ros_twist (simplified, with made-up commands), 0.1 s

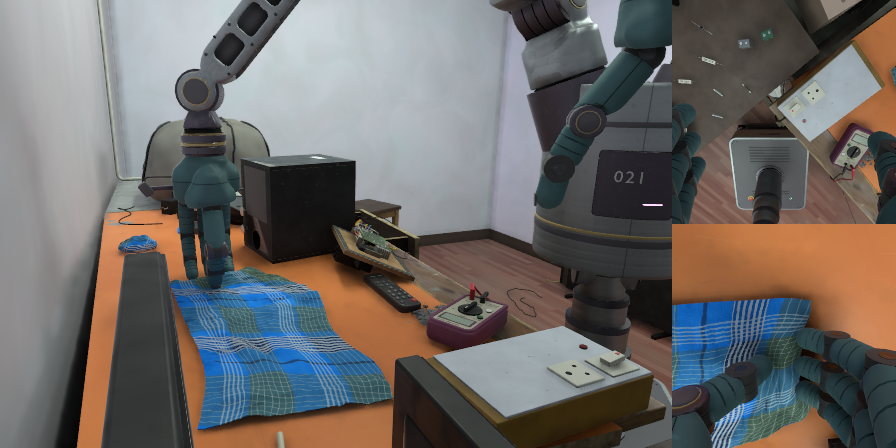R 517 -805 789, 1 1 -100, -74 -67 -1, 26, tips 0 -29 232, 37 27 234, 0 26 234, -37 27 234. L 717 -98 1028, 0 0 -100, 0 -100 0, 202, tips 0 120 232, 37 -117 234, 0 -117 234, -37 -117 234. Camera 1294 -272 1117, -92 -32 -25, -33 94 0

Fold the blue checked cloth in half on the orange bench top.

right_twist: {linear: {x: 0.010, y: 0.012, z: 0.000}, angular: {x: 0.00, y: 0.00, z: 0.00}}
right_gripper: {position: 0.018}
right_thumb: {thumb_x: 0.000, thumb_y: 0.012, thumb_z: 0.000}
right_index: {index_x: 0.000, index_y: -0.011, index_z: 0.000}
right_middle: {middle_x: 0.000, middle_y: -0.009, middle_z: 0.000}
right_ring: {ring_x: 0.000, ring_y: -0.014, ring_z: 0.000}
left_twist: {linear: {x: 0.000, y: 0.000, z: 0.000}, angular: {x: 0.00, y: 0.00, z: 0.00}}
left_gripper: {position: 0.202}
left_thumb: {thumb_x: 0.000, thumb_y: 0.000, thumb_z: 0.000}
left_index: {index_x: 0.000, index_y: 0.000, index_z: 0.000}
left_middle: {middle_x: 0.000, middle_y: 0.000, middle_z: 0.000}
left_ring: {ring_x: 0.000, ring_y: 0.000, ring_z: 0.000}
